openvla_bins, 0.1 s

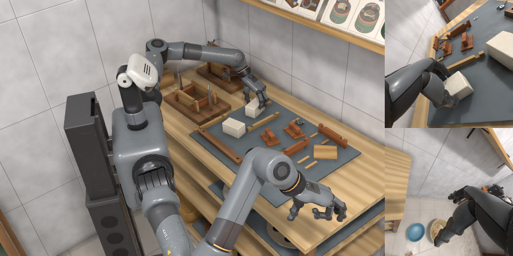R 314 224 1109, 13 80 59, 99 -9 -10, 96, tips 17 -13 122, 29 106 123, 6 107 125, -13 40 67. L 281 -111 1939, 12 79 60, -76 -31 57, 51, tips 17 -12 124, 27 -79 125, 6 -79 125, -13 -40 67. Base. Camera 1163, -12 -79 -60

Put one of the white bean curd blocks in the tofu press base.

128 128 128 128 128 128 255 128 128 128 128 128 128 128 128 128 128 128 128 128 128 128 128 128 128 92 129 126 127 128 127 128 128 132 127 128 128 127 128 128 128
